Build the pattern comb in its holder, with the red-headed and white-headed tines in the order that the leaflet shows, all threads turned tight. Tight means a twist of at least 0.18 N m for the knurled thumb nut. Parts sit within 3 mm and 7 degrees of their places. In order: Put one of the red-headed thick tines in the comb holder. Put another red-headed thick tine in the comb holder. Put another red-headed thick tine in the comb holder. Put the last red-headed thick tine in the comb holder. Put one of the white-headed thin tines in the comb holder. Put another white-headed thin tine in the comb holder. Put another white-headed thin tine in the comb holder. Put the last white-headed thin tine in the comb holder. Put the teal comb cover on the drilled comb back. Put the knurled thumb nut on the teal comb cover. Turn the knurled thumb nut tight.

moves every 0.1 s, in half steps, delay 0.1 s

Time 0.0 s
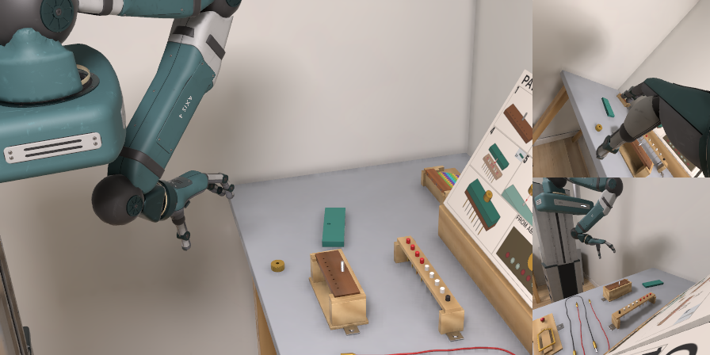C526 R461663550526588539556453568096t515488623i521606624m504606625e472567558

hold
B500500498
B500500491
B500500482
B500500473
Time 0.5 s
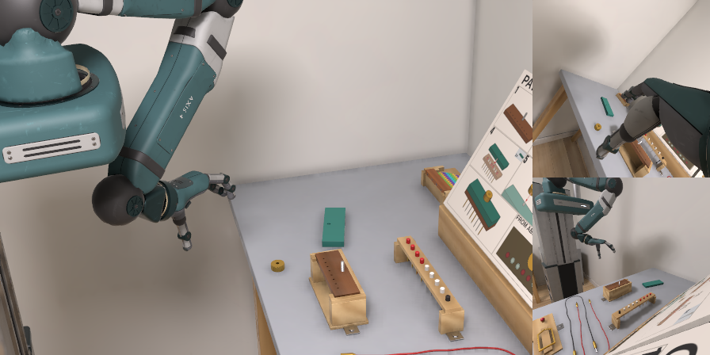C526 R462663549527588538558453567096t515488623i521606624m504606625e474567557

R502500499 B500500464
B500500456
B500500449
B500500442
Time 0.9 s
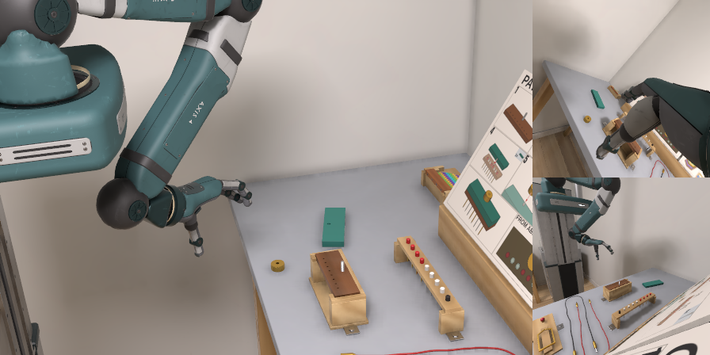C526 R470663541532588534566453559096t515488623i521606624m504606625e482567547

B500500436
B500500432
B500500427
B500500423
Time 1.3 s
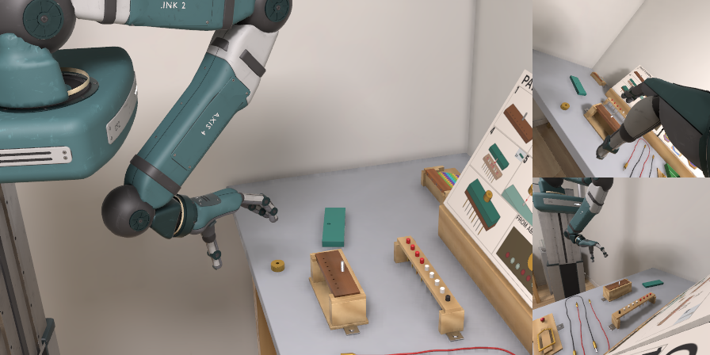C526 R480663527538588527577453544096t515488623i521606624m504606625e493567530

R501500497 B500500420
B500500419
B500500419
R500500500500500500500 B500500419
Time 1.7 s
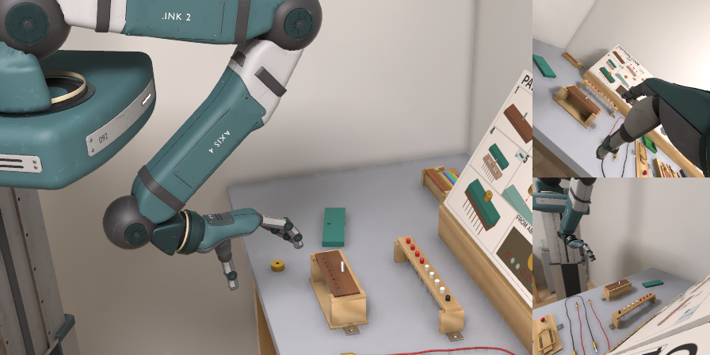C526 R488663508544588517585453524096t515488623i521606624m504606625e501567508

B500500421
B500500423
B500500427
B500500432
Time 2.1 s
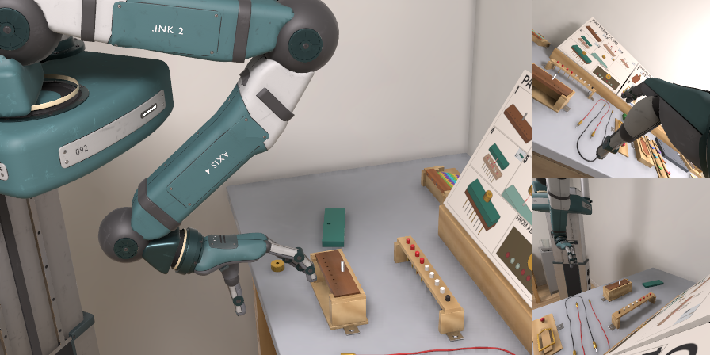C526 R490663488546588506588454503096t515488623i521606624m504606625e504567485

B500500437
B500500443
B500500449
B500500457
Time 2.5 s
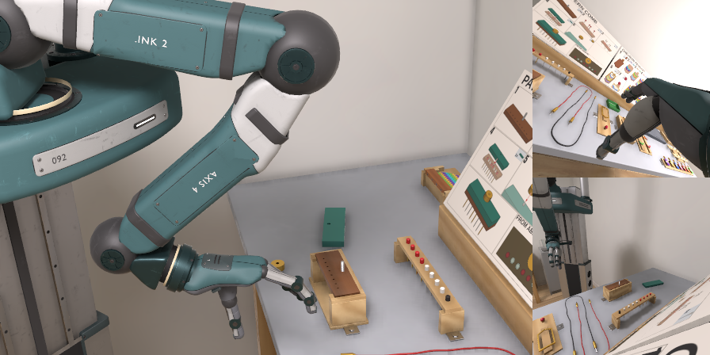C526 R489663473547588498588454487096t515488623i521606624m504606625e502567468

B500500465
B500500473
B500500482
R499500503 B500500491
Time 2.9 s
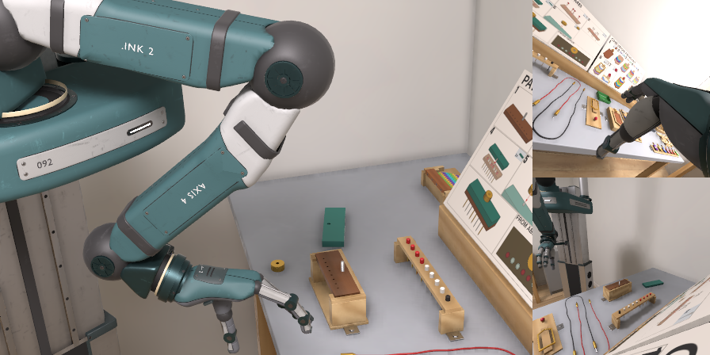C526 R488663466546588494586454480096t515488623i521606624m504606625e500567460

B495500498
R500500500500500500500 B483500501
B467500501
R494496506 B455500501
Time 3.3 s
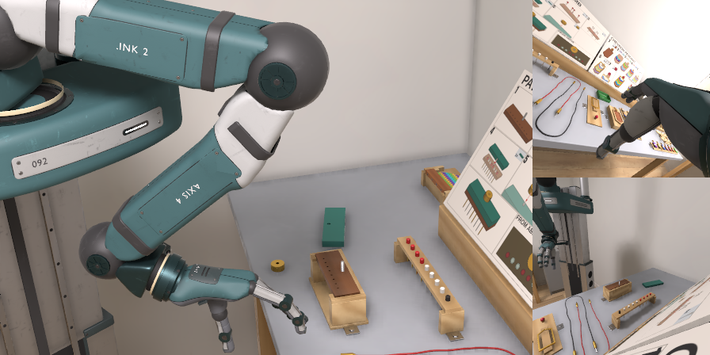C526 R484663471546589494586454479096t515488623i521606624m504606625e495567465

B449500501
B451500501
B459500501
B472500500
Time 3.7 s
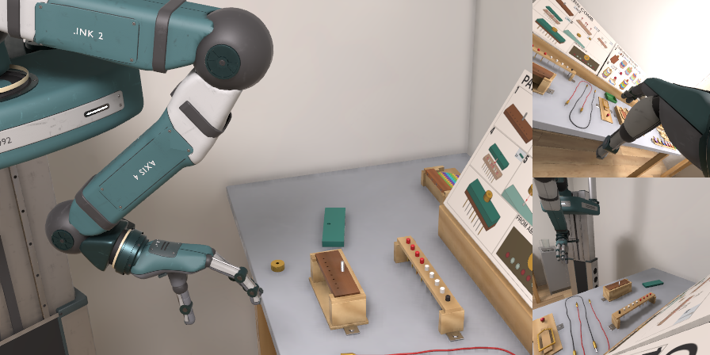C526 R469663487546588494586453480096t515488623i521606624m504606625e481567480

R502502496 B488500500
hold
hold
hold
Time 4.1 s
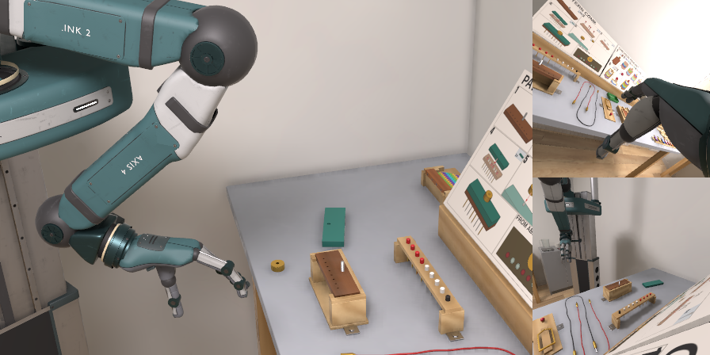C526 R467663489546588494586454480096t515488623i521606624m504606625e479567482

hold
hold
Ri499500500m500493500
Ri497500500m500467494
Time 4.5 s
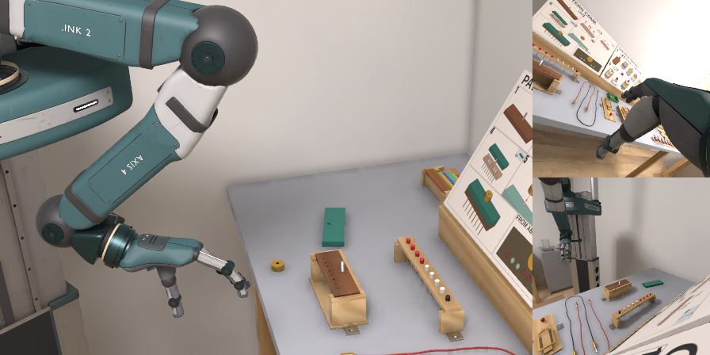C526 R467663489546588494586454480096t515488623i521606624m504605625e479567483

Ri495500500m501445473
Ri495500500m502450457
Rm502473461
hold
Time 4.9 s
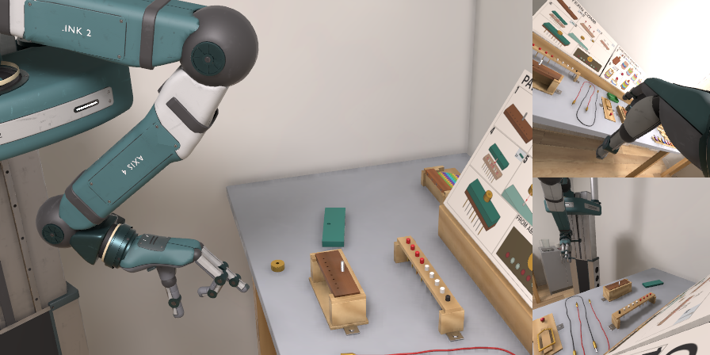C526 R467663489546588494586453480072t515488623i515605624m506545585e479567483

Rm500497492
Rm500500495
Rm500500496
hold
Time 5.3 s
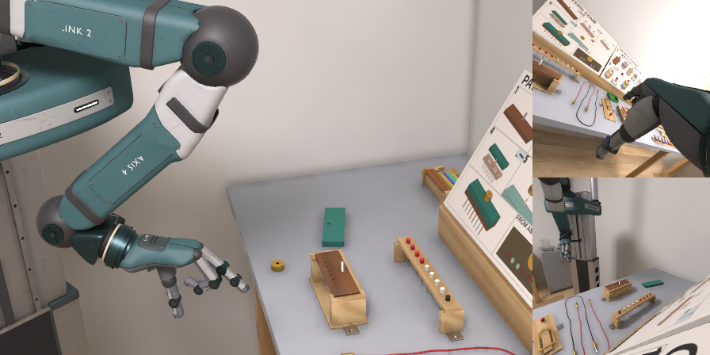C526 R467663489546588494586454480072t515488623i515605624m506544575e479567482

hold
hold
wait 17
R522504504499496503500t500507502i500488502
R547510509500494507500t500512501i500483498
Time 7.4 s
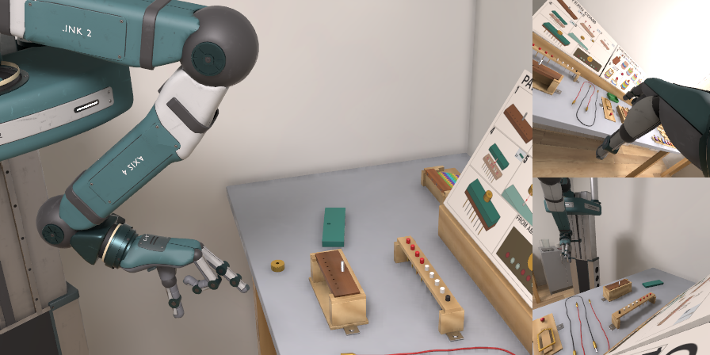C526 R469663489546589494587454481069t515489623i515602625m506543574e479565483

R570510515502490511500i500485496
R587506521502488513500t500510499i500487486
R597498529500486514500t500509494i501488485
R599490537500484514500t500512487i501490489
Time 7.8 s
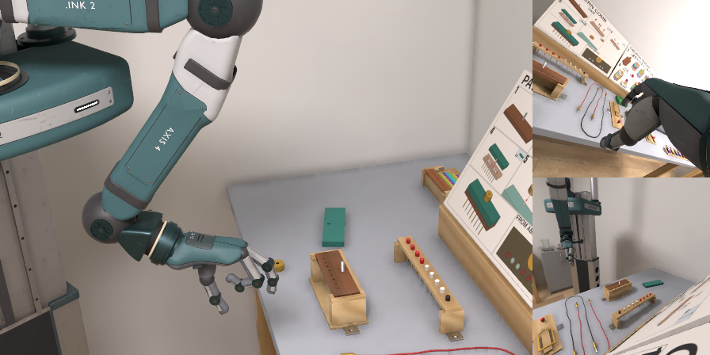C526 R486665494538593499592462488042t515504623i516579612m506543574e481549490

R597478544498484516500t500511484i501490496
R592468547498484516500t501511488i501491499
R587458550498486516500t501511494i502488500
R580450555500486514500t501510498i501495500
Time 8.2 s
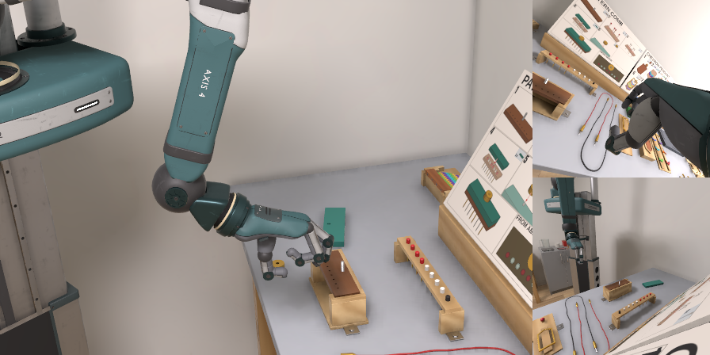C526 R509658505526597502597474501019t517521607i518565608m506543574e478529499

R572442557500486514500t501510499i501495500
R565436560498486516500t501508499i500497499
R556428561497486514500t501508500i500497500
R547422563499486513500t500500499i501494498m500500499
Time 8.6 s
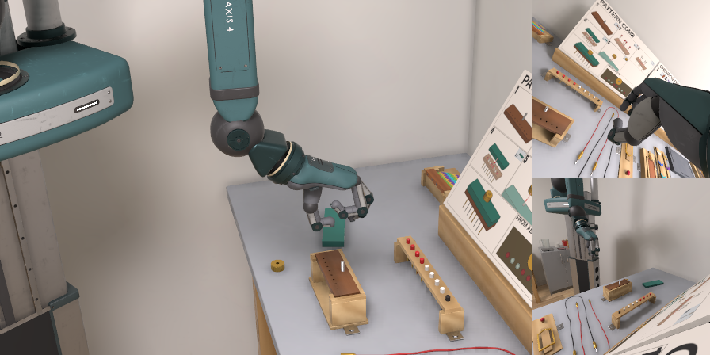C526 R522643518515599503598485512006t518531607i518562608m506543574e470511507

R538420564499488513500t500499500i500499500m500501500
R532416563498488511500t500501500
R523412559496488512500t500502500i500501500m500500501
R515412558496488512500t500507497i501493497m500500498
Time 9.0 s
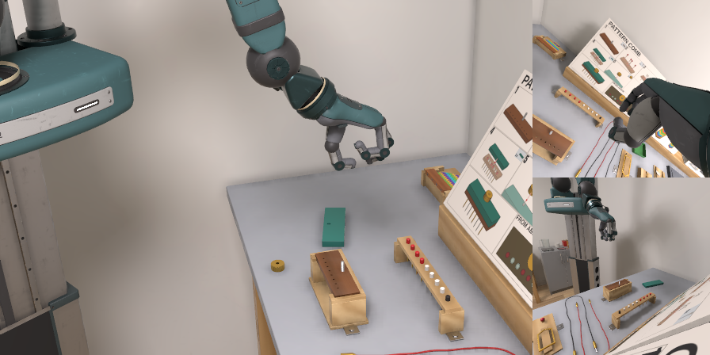C526 R528624531506600501598494521005t518532606i518560607m506544574e459497511

R507420550497490509500t500501500i500501500m500499500
R502434542498492508500i499502501m500500501
R500452532499494506500m500500501
R499468520499496503500
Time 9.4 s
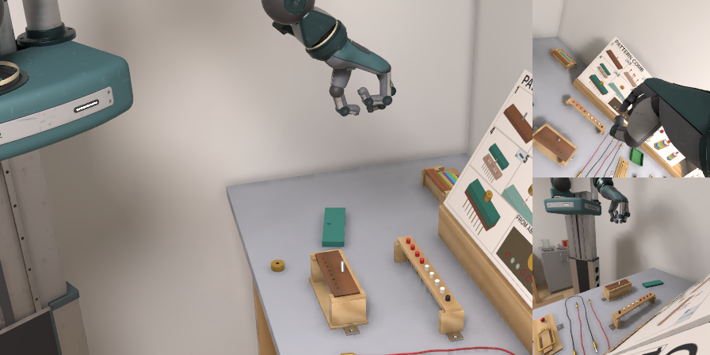C526 R529612539501600500596499526004t518533606i518561608m506543574e451489513

R499484510499498503500
hold
hold
hold
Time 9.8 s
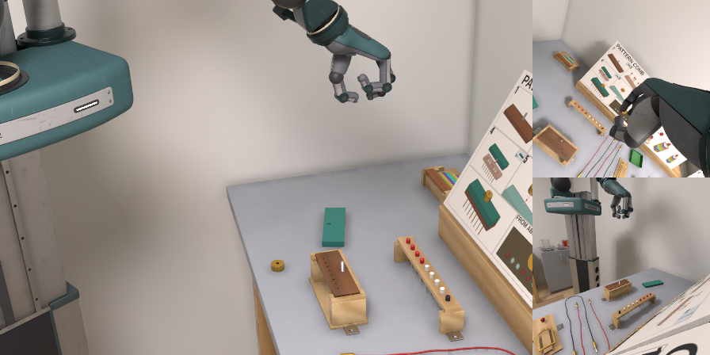C526 R529610540500600500596500527005t518533606i518561608m506544574e450488513

hold
R500508500e500508500
R500520500e500520500
R500530500e497530499
R500536500e497538499
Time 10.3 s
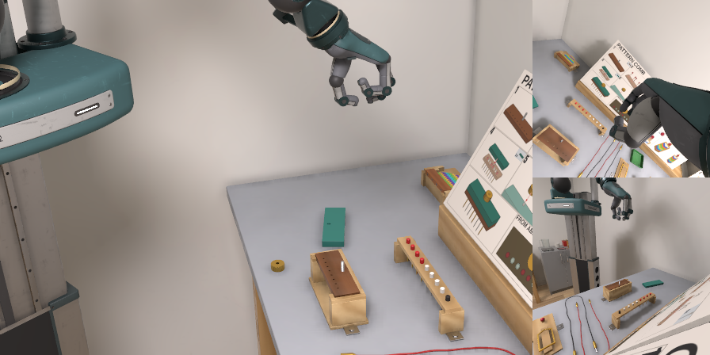C526 R529614540500600500596500527005t518533606i518561608m506544574e450493514

R499544498e500542500
R499552498e506546501
R500550500e506546501
R500544500e501542502
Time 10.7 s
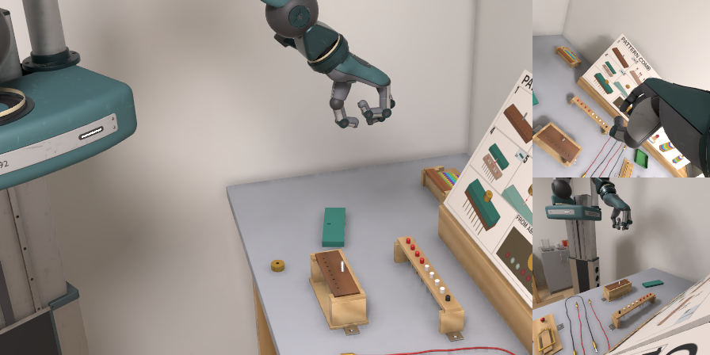C526 R529624540500600500596500527005t518533606i518561608m506544574e450503514

R500540500e500540500
R499540498e500540500
R499538498e500540500
R500540500e500540500
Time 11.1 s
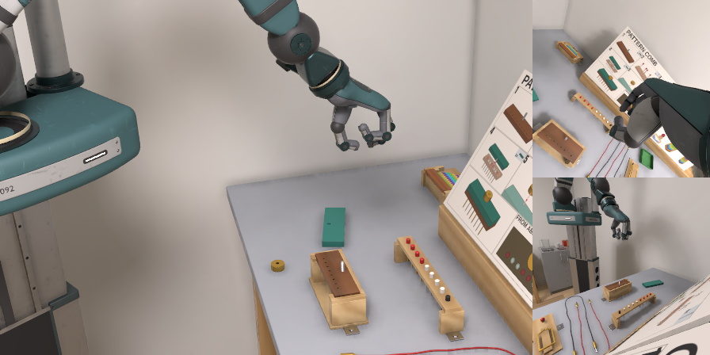C526 R529634540500600500596500527005t518533606i518561608m506544574e450511514

R498538501e500540500
R498540501e500540500
R500540500e500540500
R500540500e500540500
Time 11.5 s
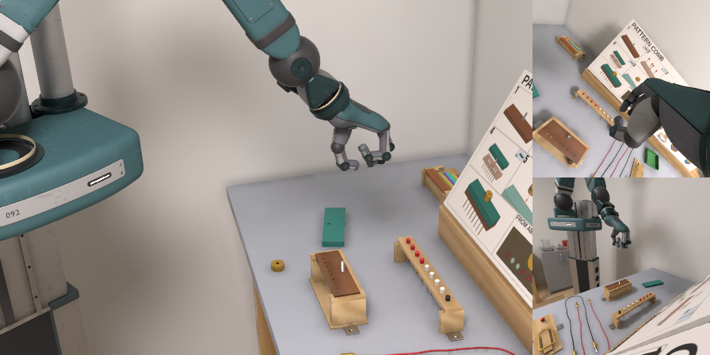C526 R529642540500600500596500527005t518533606i518561608m506544574e451520514

R500538500e499538498
R499538498e500540500
R499538498e500540500
R500538500e500540500
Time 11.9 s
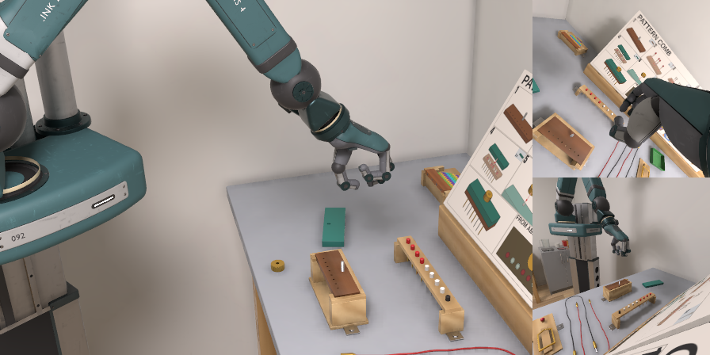C526 R529652540500600500596500527005t518533606i518561608m506544574e450529514

R500540500e500540500
R500540500e500540500
R500540500e500540500
R500538500e500540500
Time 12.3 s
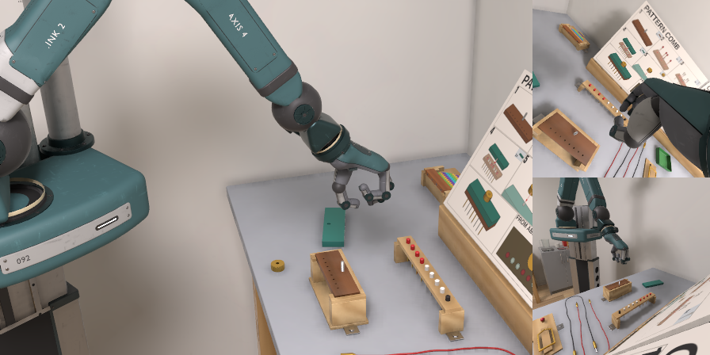C526 R529661540500600500596500527005t518533606i518561608m506544574e451538514

R499536498e497538499
R499530498e494536499
R500522500e493528497
R500512500
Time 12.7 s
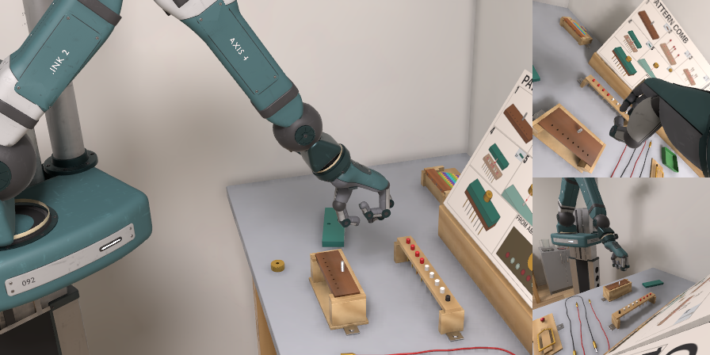C526 R529667540500600500596500527005t518533606i518561608m506544574e449545513

hold
hold
R512508514500498500500
R526516531500496500500
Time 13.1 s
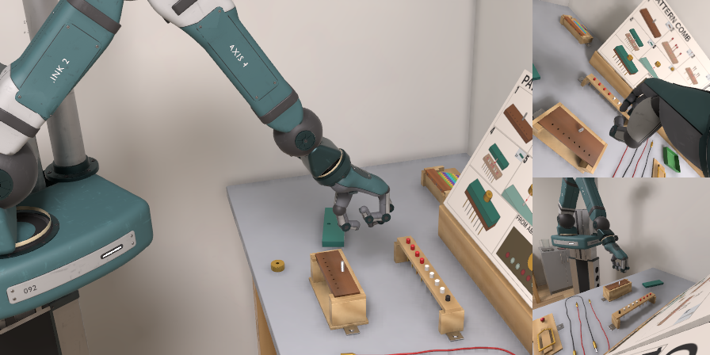C526 R529668540500600500596500527005t518533606i518561608m506544574e450547514

R538526546500494500500
R546532558499492498500
R552534566501490497500
R556536569502492499500
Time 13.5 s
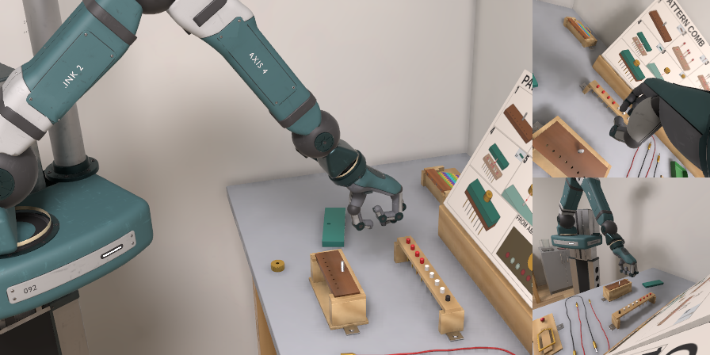C526 R538674551500600500594500533005t518533606i518561608m506544574e458556520

R557538570502492499500
R554538570502492499500
R543538558502494499500
R532538541502496499500
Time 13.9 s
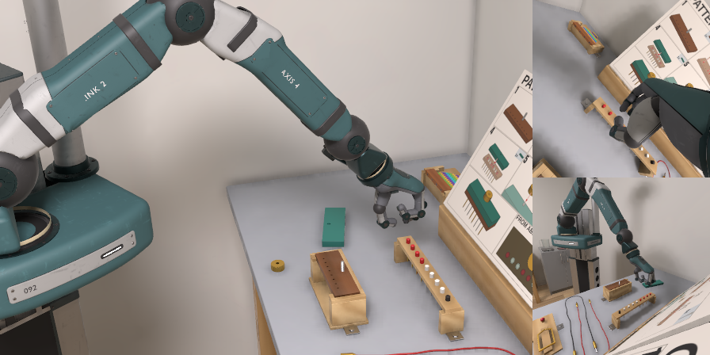C526 R550682566499600500592501538005t518533606i518561608m506544574e466571527

R518534524
R508526512501498497500
R502514503
hold
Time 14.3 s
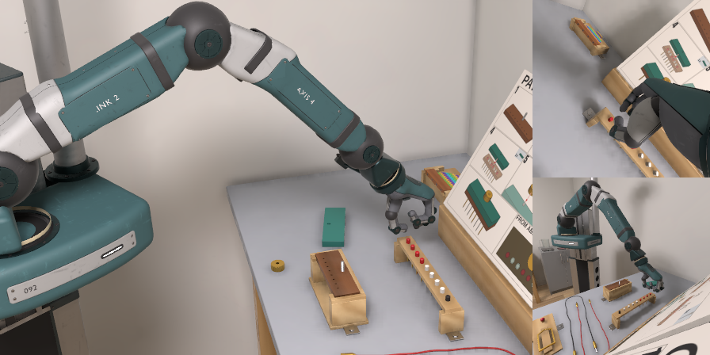C526 R554689570500600500592500540005t518533606i518561608m506544574e468577529

hold
hold
hold
R497512499
R494524499
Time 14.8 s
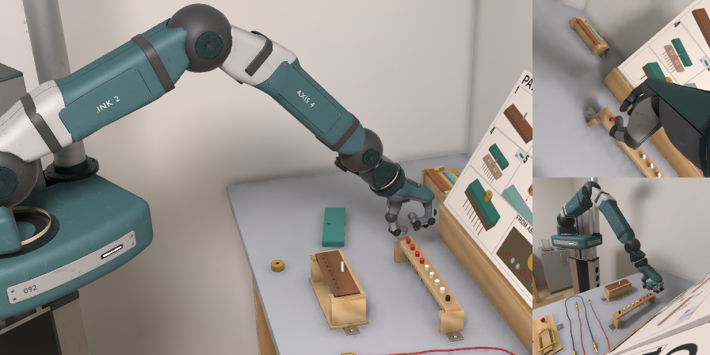C526 R554689570501600500592499540005t518533606i518561608m506544574e469578529

R496526501
R497520499
R499516498
R500512500
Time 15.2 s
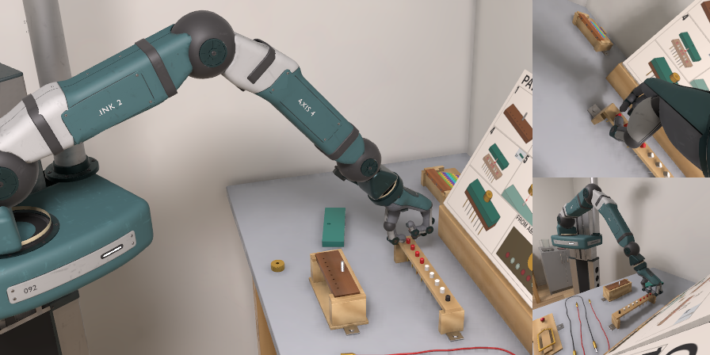C526 R553694570500600500592500540005t518533606i518561608m506544574e470581530

R500506500
hold
hold
Ri500501501
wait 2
Rt500505500i500496501
hold
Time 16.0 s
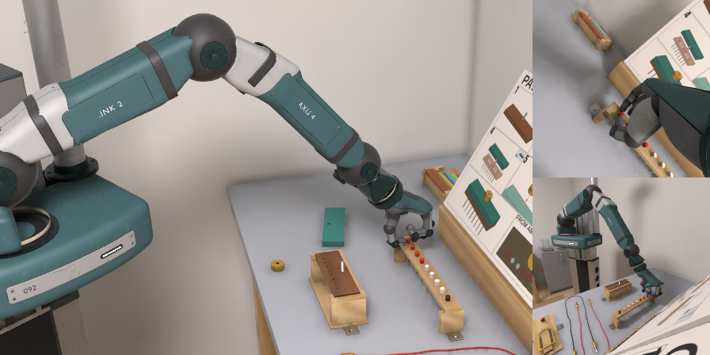C526 R553695570501600500592499540003t518534606i518560608m506543574e470581530

Ri500495500
Ri501495500
Rt500497500i500499500
Rt500500499i500498499m500500499
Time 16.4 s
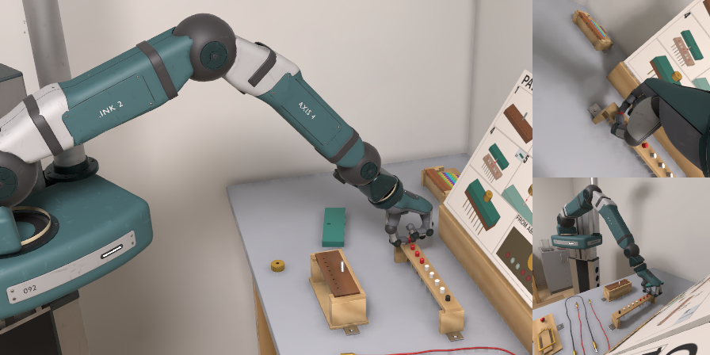C526 R553695570501600500592499540000t517536607i519556608m506543574e470581530

Rt500502498i500498498m500500497
Rt501504498i501497499
Rm500500497
Rm500500497
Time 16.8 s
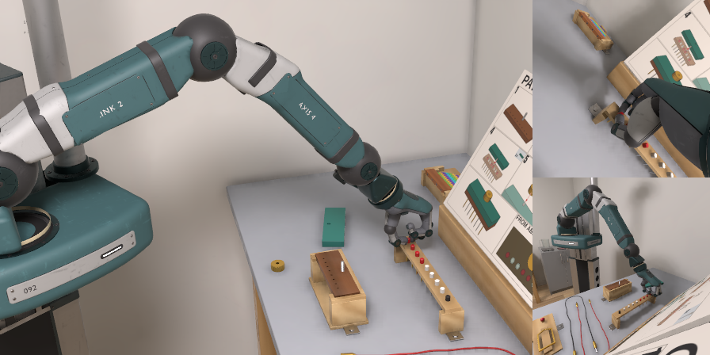C526 R553695570501600500592499540000t518536606i519555607m506543571e470581530

Rm500500497
Rm500500497
R499494498m500500497
R499482498
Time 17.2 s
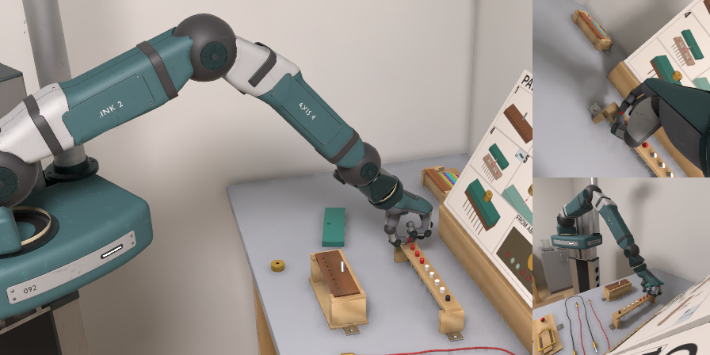C526 R553695570501600500592499540000t518536606i519556607m506544567e470581530

R500466500i500497499m500501498
R498454501
R494440499
R492424498
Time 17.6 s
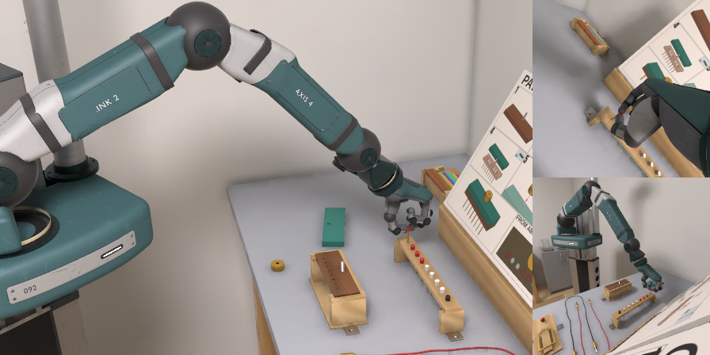C526 R553685570501600500592499540000t518536606i519555607m506545565e467574529

R472430490
R438454479
R414478473498498501500
R408494470
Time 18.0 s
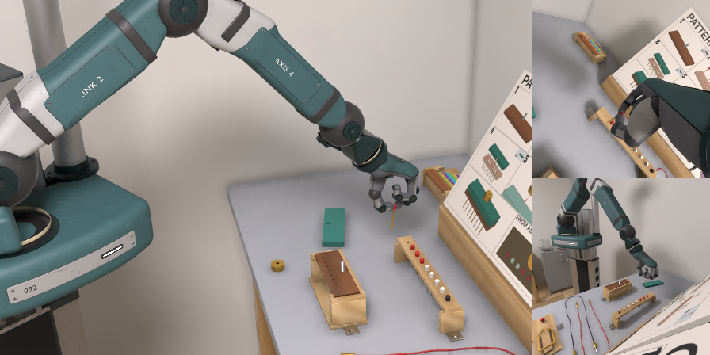C526 R541674566501600500591499540000t518536606i519555608m506545565e459559526

R405502470499498503500
R405504470
R414504473498498501500
R427504477
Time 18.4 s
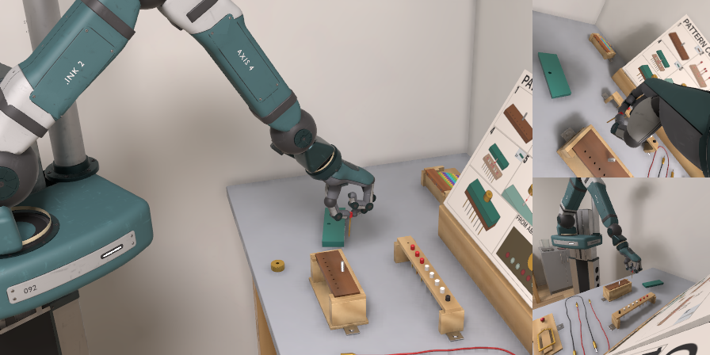C526 R521674560501600500591499542000t518536606i519555608m506545565e450550523

R443504483498498501500
R459502489
R477500494
hold
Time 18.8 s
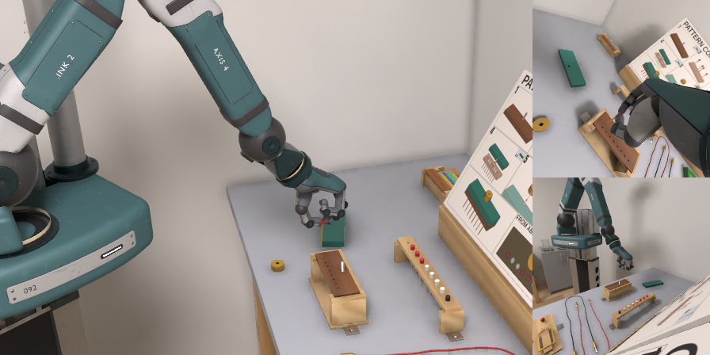C526 R512675557501600500590499543000t518536606i519555608m506545565e447546522

R497502499
R500502500500500500500
R500500500
hold
hold
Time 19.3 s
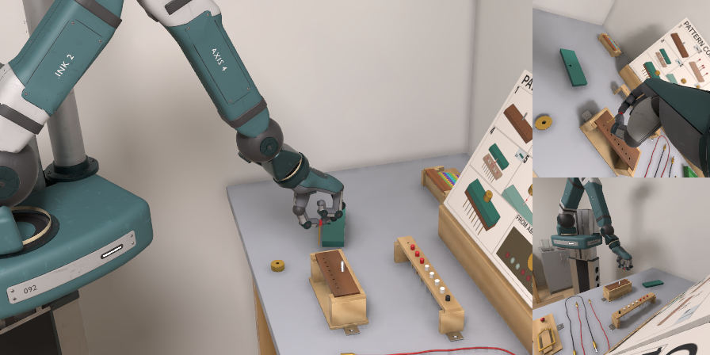C526 R512675557500600500590500543000t518536606i519555608m506545565e447546522

hold
R496508498
R492514496
R498516497
R506516498500502500500
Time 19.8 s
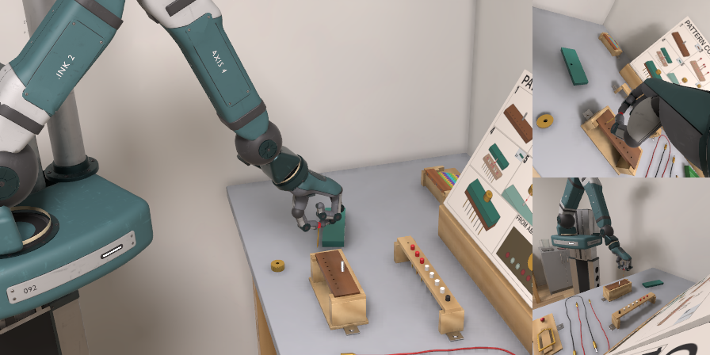C526 R511677556500600500590500543000t518536606i519555608m506545565e448548523

R509514499
R508512497
R506508498
R506506498
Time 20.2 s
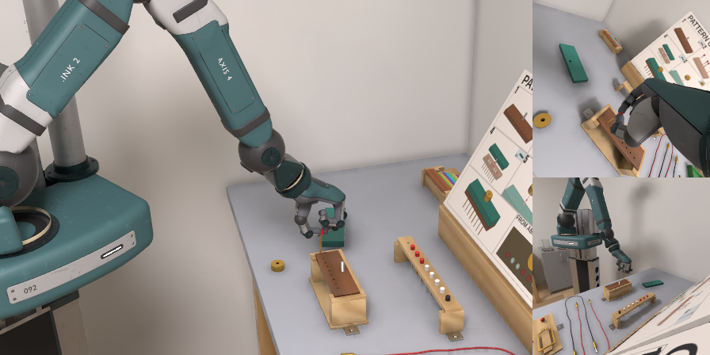C526 R512680556500600500591500542000t518536606i519555608m506545565e450550523

R504506499
R502506499
R502504499
R502504499
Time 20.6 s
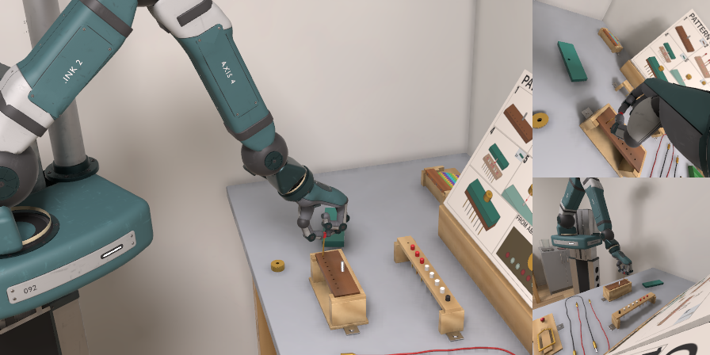C526 R513681556500600500591500542000t518536606i519555608m506545565e451551524

R500506500
hold
R500502500
hold
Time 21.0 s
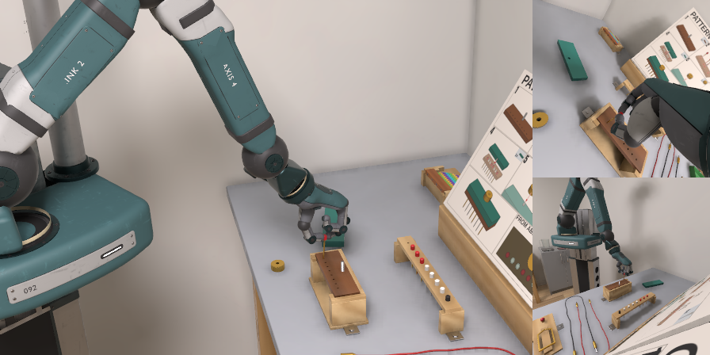C526 R513682556500600500591500542000t518536606i519555608m506545565e452551524

hold
hold
R496500498t501504499i501496498m500500499
R492502496500502500500m500500498
R495508496i501495498
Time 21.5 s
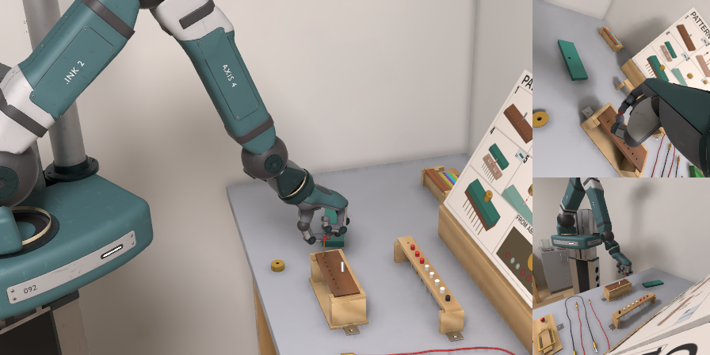C526 R513683556500600500591500542000t518536606i519555607m506545564e452551524

R499514498500500500500t500505498
R500520500
R500522500
R499522498
